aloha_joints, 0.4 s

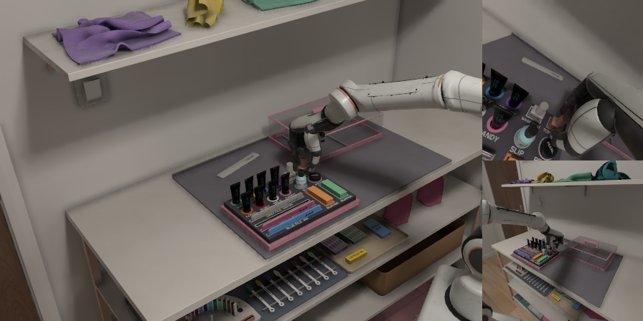R joints 15 -2 113 -23 36 12, 612 -155 75, 4 -1 -100, 89 -45 4, 21, tips 22 38 176, 22 100 178, 9 62 102, -14 57 90, -30 54 82. Torso joints 297. Base. Camera 47 1097 931, 45 -72 -52, -86 -51 -5
[0.264, -0.027, 1.965, -0.396, 0.621, 0.208, 0.16, 0.022, 0.038, 0.176, 0.022, 0.100, 0.178, 0.009, 0.062, 0.102, -0.014, 0.057, 0.090, -0.030, 0.054, 0.082, 0.297, 0.000, 0.000, 0.000]

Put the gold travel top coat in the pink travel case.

[0.264, -0.045, 1.924, -0.394, 0.692, 0.164, 0.24, 0.021, 0.027, 0.177, 0.022, 0.099, 0.178, 0.009, 0.062, 0.105, -0.014, 0.057, 0.093, -0.030, 0.055, 0.084, 0.297, 0.000, 0.000, 0.000]
